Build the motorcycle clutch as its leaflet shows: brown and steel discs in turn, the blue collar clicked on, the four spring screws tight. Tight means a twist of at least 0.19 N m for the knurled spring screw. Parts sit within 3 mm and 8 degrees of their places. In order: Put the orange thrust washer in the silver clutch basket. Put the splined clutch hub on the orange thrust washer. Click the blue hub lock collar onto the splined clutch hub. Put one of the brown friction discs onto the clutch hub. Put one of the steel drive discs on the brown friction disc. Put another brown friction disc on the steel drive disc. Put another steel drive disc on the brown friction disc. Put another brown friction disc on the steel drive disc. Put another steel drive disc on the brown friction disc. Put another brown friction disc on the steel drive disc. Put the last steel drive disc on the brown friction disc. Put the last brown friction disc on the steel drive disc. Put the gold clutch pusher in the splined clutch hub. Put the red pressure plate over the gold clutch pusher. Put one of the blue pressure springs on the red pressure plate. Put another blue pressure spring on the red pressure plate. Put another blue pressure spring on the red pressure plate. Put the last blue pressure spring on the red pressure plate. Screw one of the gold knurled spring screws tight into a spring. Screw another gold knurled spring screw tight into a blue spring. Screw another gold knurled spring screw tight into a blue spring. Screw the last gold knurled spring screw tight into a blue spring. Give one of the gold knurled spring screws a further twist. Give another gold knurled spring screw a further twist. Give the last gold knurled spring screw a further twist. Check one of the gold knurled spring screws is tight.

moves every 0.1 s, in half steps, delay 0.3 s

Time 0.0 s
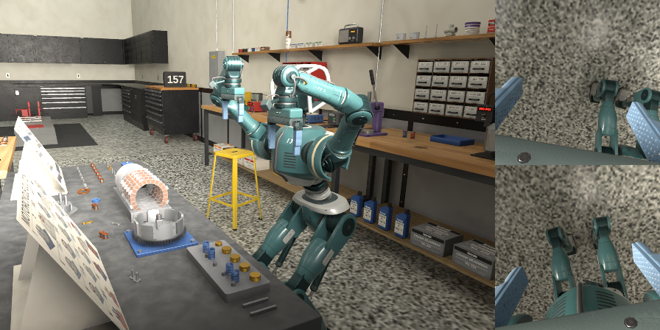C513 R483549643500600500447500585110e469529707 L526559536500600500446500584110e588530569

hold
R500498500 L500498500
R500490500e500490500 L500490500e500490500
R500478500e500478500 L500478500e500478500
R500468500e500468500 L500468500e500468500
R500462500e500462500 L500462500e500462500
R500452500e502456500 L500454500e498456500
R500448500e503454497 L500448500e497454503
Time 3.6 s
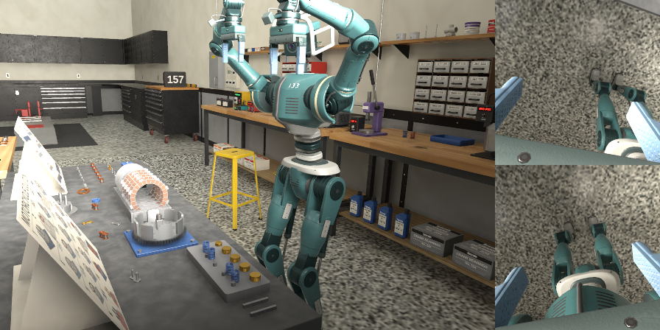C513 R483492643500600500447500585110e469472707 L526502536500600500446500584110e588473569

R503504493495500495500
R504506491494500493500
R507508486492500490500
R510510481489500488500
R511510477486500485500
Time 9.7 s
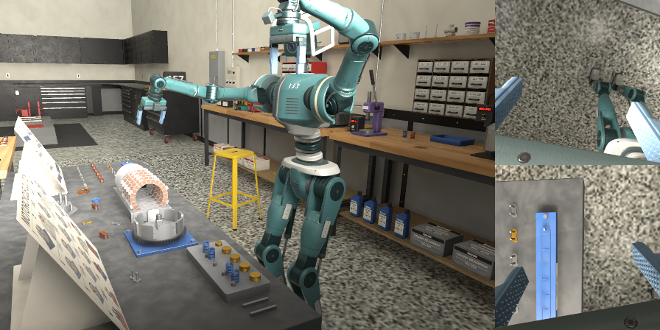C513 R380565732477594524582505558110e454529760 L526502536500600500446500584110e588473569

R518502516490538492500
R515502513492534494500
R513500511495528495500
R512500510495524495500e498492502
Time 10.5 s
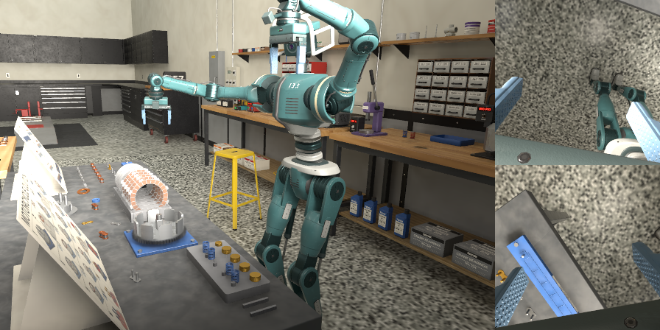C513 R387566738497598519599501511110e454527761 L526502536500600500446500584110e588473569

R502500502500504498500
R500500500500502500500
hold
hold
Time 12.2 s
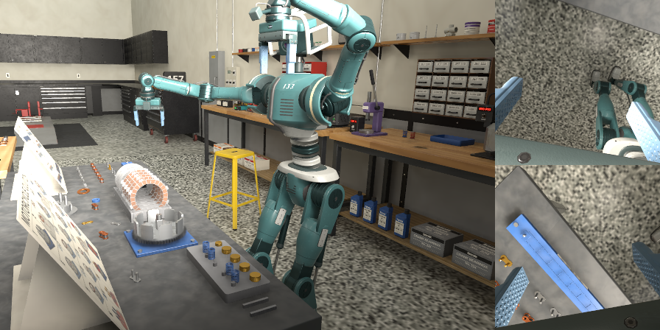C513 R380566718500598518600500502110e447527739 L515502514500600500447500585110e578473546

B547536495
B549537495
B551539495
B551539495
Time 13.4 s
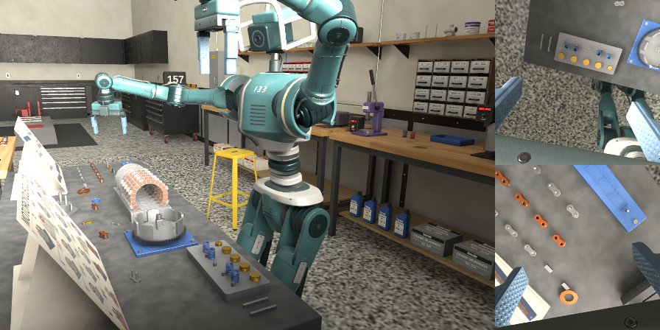C513 R352566651501598518600499498110e421527671 L478502440500600500451500587110e543473472

B537529496
B533526496
B529523497
B525519498
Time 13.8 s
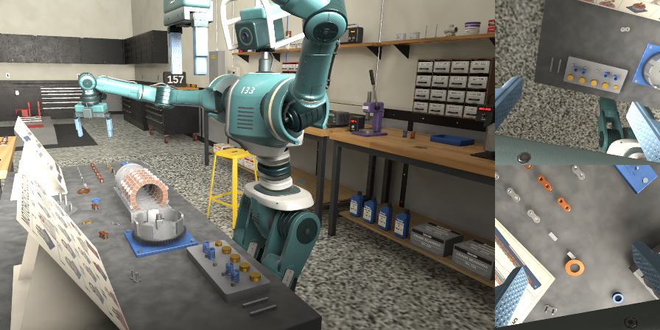C513 R345566635501598518600499497110e413527652 L468502423500600500452500588110e533473452

B521516498
B517512498
B512509499
B506505500
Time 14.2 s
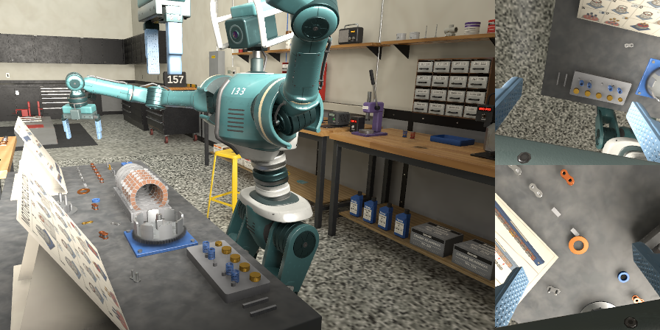C513 R340566624501598518600499496110e408527640 L461502411500600500453500588110e526473439

hold
hold
hold
hold
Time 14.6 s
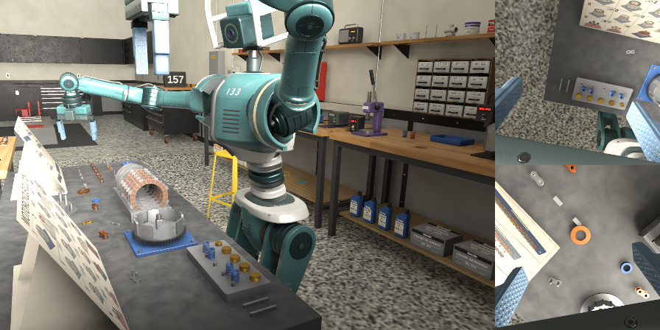C513 R338566620501598518600499496110e406527636 L460502407500600500453500588110e524473435

hold
hold
hold
hold
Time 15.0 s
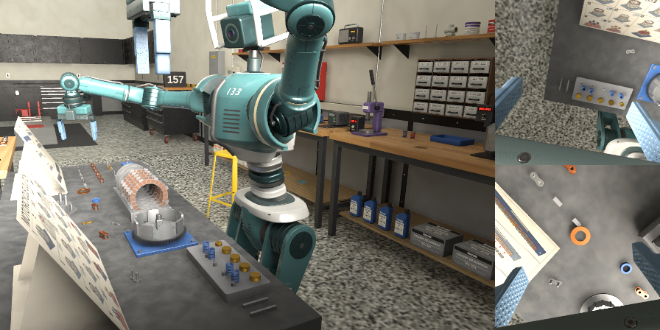C513 R338566621501598518600499496110e406527637 L460502407500600500453500588110e524473435

R498514500500500500460
R494534501500500500460
R492564500500500500460
R489590498500500500466
R492606500500502500500
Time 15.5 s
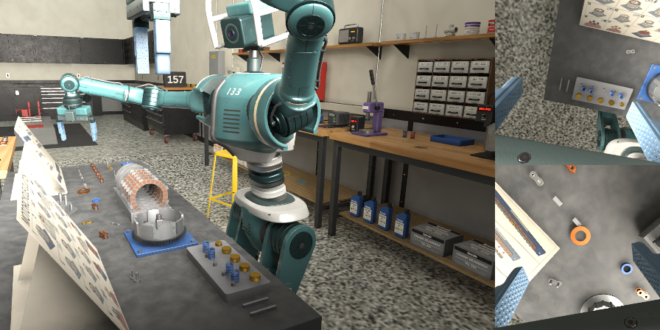C513 R338570621501598518600499496100e406528637 L460502407500600500453500588110e524473435

R496610499
R500602498
R500588498498500500500
R500562498
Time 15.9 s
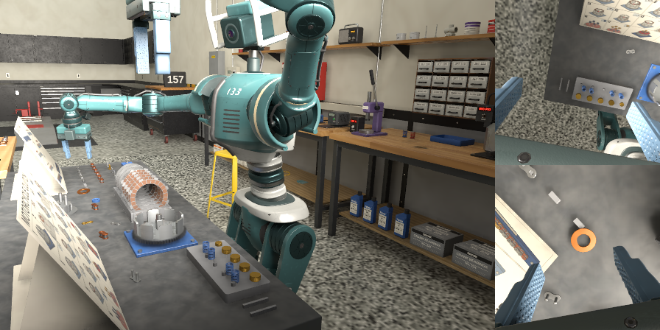C513 R336593621502598519600499495066e406535635 L460502407500600500453500588110e524473435

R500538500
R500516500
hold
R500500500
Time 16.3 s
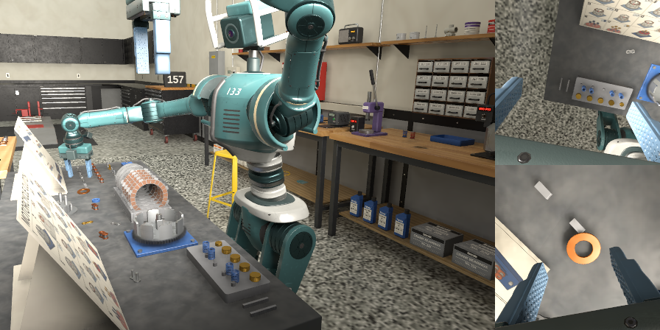C513 R336605620502598518600499495066e406541634 L460502407500600500453500588110e524473435

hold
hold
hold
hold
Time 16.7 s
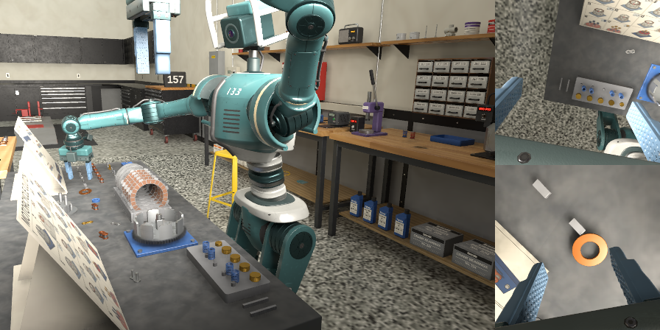C513 R336605620501598518600499495066e406541634 L460502407500600500453500588110e524473435

R512498497498492498500e505488513
R523496495495480497500e519488529
R538494494489464496500e528492543
R545498492485452495500e536490549
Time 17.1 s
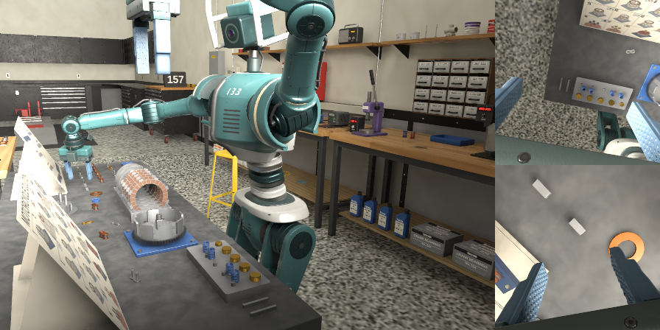C513 R337605620502598517600499497066e406540635 L460502407500600500453500588110e524473435

R551500491483446496500e540486552
R551500489485448497500e535480546
R537506492489466498500e525490529
R520512496496484499500e511496512
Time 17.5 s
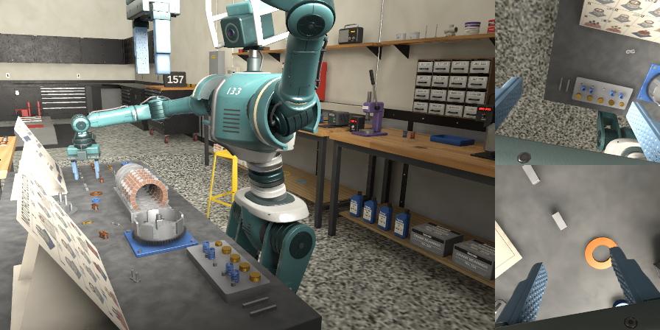C513 R346605618500600508596498529066e413538645 L460502407500600500453500588110e524473435

R506512499498494498500e505502503
hold
hold
hold
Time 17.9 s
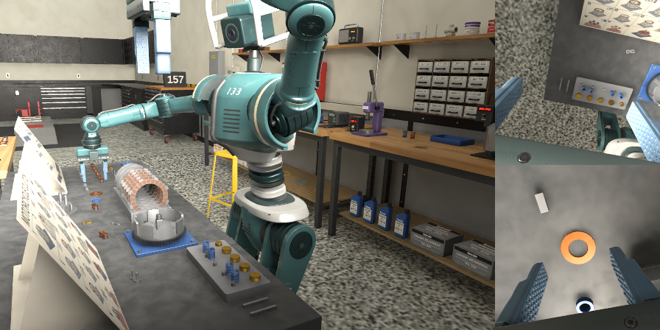C513 R351606617500600503589499545066e417536649 L460502407500600500453500588110e524473435

R500508500
R500518500496500501500
R502530500494500501500
R502536500494502501500
R502540498494500499500
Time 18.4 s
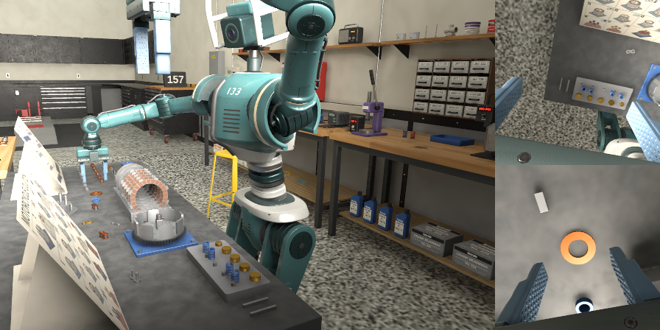C513 R351608617500600502589499545066e417537648 L460502407500600500453500588110e524473435

R502538498494500499500
R500532498
R500524498
R500512500
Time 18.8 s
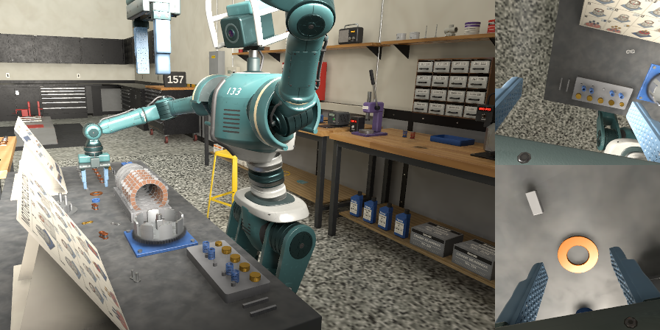C513 R352616617500600497589501545066e417539648 L460502407500600500453500588110e524473435

hold
R500502502500500500460
R500502500500500500460
R500502500500500502460
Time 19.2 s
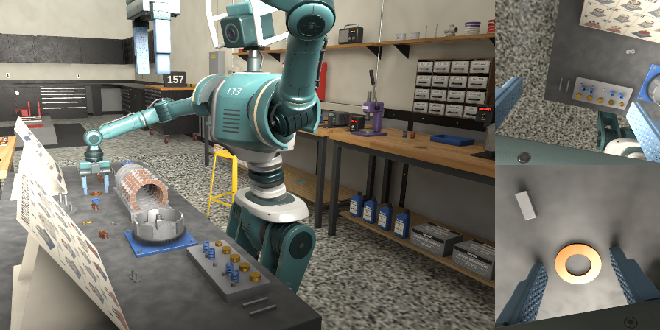C513 R352619617500600497589502545066e417540647 L460502407500600500453500588110e524473435

R498502498500500502460
R498502500500500500460
R498502498498500500490
R500502500498500500490
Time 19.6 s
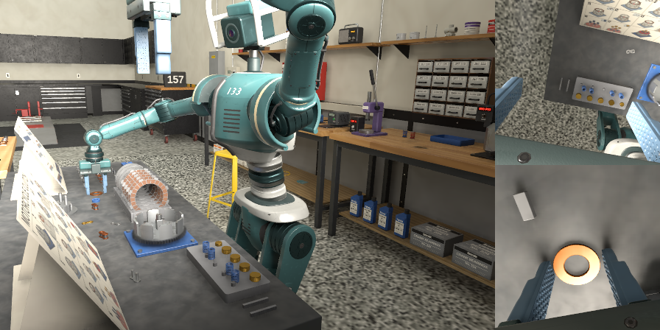C513 R352619617499600497589502545046e417540648 L460502407500600500453500588110e524473435

R500502500500500500490
hold
hold
hold
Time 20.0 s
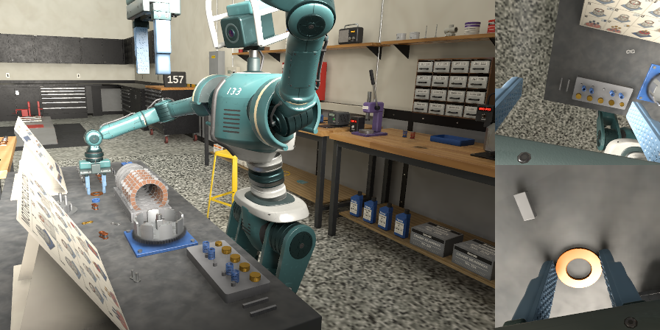C513 R352619617500600497589502545045e417540647 L460502407500600500453500588110e524473435

hold
R500488500
R501472494500498502500
R508456470500490502500
R521450436500480500500
R532450413500472498500
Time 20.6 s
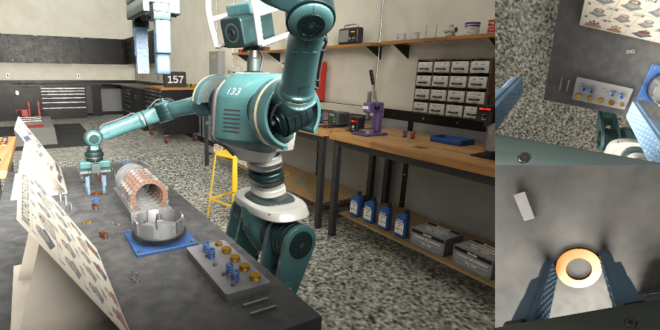C513 R352617617500600497589502545045e417539648 L460502407500600500453500588110e524473435

R541452399500468498500
R548456395500464500500e482496482
R554460394500460500500e476496475
R561464396500458498500
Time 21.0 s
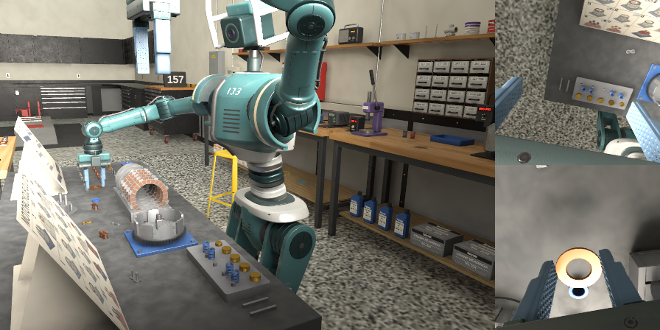C513 R357608602500600497581502558045e416538647 L460502407500600500453500588110e524473435

R565468397500458498500
R568472399500456500500
R570474398500454500500
R572478402500454498500
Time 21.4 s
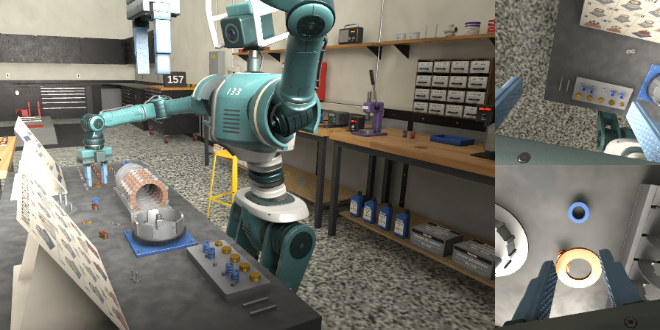C513 R368599580501600497561501580045e411538641 L460502407500600500453500588110e524473435

R577482403500454498500
R580486406500456498500e466508432
R584488407498456498500
R586490409498456498500
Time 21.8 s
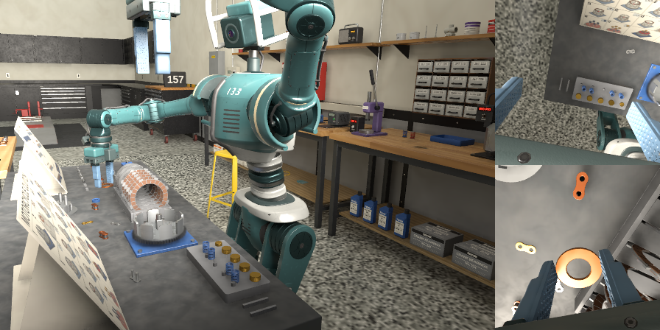C513 R384594558502600498531501595045e404542629 L460502407500600500453500588110e524473435

R589494412500456500500
R591500414500458500500
R592504418498460498500
R597508421498462498500
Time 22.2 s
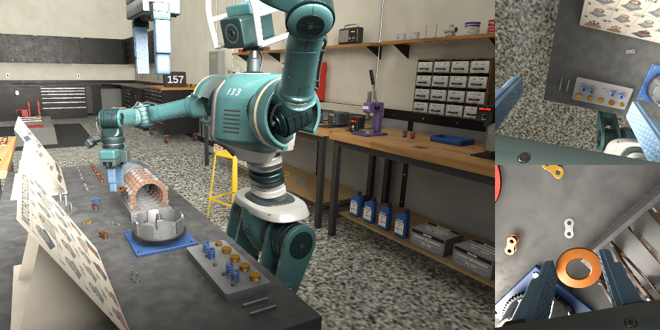C513 R401592538503600498498502600045e398544611 L460502407500600500453500588110e524473435

R596510425498464498500e504512397
R592516434500470498500e509510404
R578520446500476500500
R550526466498484500500
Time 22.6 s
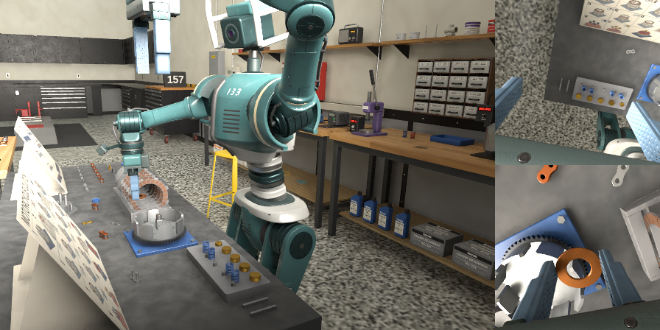C513 R422593521504600499469502595045e396548590 L460502407500600500453500588110e524473435

R522524487
R506516499500498498500
hold
hold
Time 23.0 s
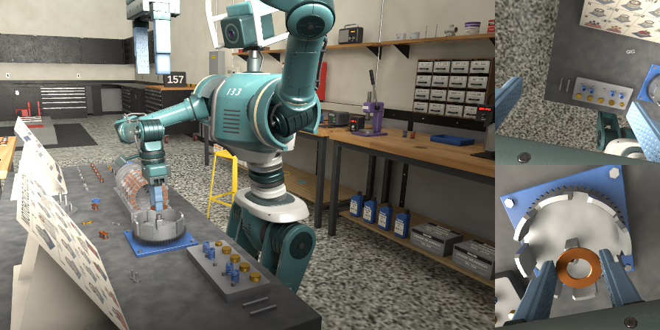C513 R435597511504600499455503589045e399551578 L460502407500600500453500588110e524473435

hold
R495496495
R490496490
R492496492
